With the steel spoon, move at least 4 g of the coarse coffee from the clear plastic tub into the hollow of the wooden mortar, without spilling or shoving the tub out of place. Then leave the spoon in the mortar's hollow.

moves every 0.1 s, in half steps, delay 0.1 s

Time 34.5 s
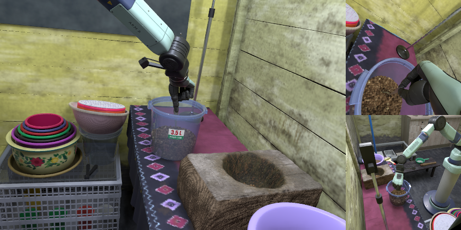C522 R512586476509600502524496597000t514542623i517551625m506544569r491540561l480539555e435477417

R500496500
R498486500m500500497r499501498l500501498
R498472500498498500500
R496456501496494501500
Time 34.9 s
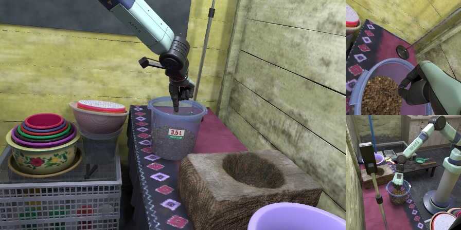C522 R512585476509600502524496597000t514542623i517551625m506544566r491540558l479540553e435477417

R494450503488486502500m500501498r500501499l500501499
R493452507478470502500e482484550
R492462514468456501500e487500567
R491470516460444503500t509537477r500501499l500501499e493516576
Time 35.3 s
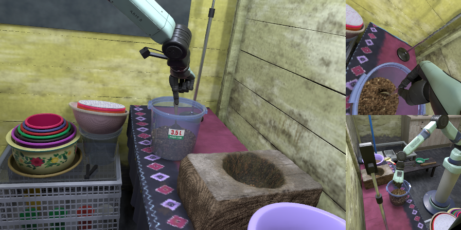C522 R511578476509600497517501598000t514542623i517551625m506545563r490541557l478541552e432473420

R487478518456438501500
R480482516457434497500
R472488515462432492500
R461496511470430489500
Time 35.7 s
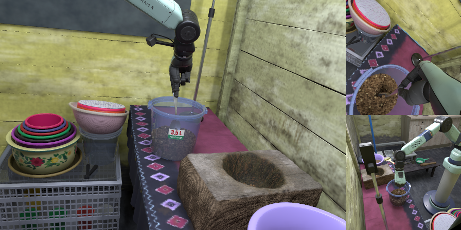C522 R509574478513597478484524596000t514542623i517551625m506545563r490542556l478542551e431475432

R455502510475430486500
R454508504479428485500
R460516501484430487500
R478528492490438491500
